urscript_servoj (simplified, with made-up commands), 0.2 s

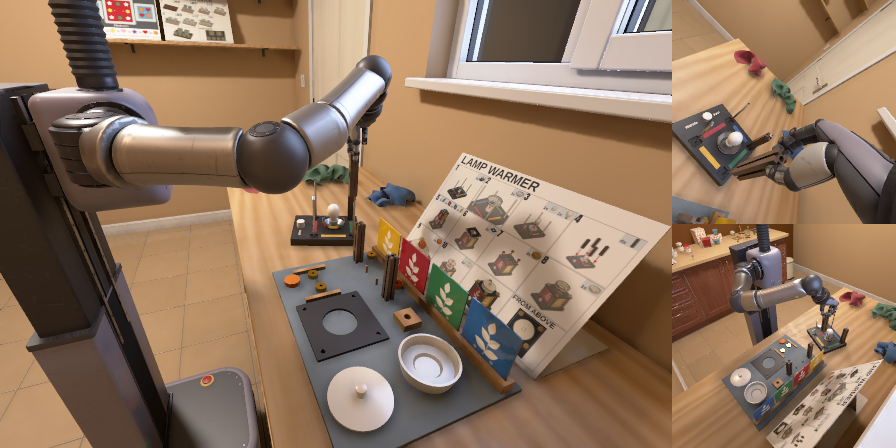R joints 91 42 107 85 -72 -74 -30, 538 -56 264, 2 2 -100, 28 96 2, 15, tips 13 26 104, 20 53 105, 6 53 105, -9 36 47. Torso joints 823. Base. Camera 232 -715 458, 33 82 -47, 93 -36 2
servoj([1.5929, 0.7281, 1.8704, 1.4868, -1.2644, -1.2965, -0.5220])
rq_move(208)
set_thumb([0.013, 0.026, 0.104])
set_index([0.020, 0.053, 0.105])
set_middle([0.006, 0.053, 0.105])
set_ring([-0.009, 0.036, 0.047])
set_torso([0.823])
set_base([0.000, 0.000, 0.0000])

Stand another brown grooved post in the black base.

servoj([1.5944, 0.6657, 1.8598, 1.4532, -1.3211, -1.2465, -0.4473])
rq_move(255)
set_thumb([0.014, 0.040, 0.100])
set_index([0.019, 0.047, 0.103])
set_middle([0.005, 0.046, 0.102])
set_ring([-0.009, 0.035, 0.048])
set_base([0.000, 0.000, 0.0004])
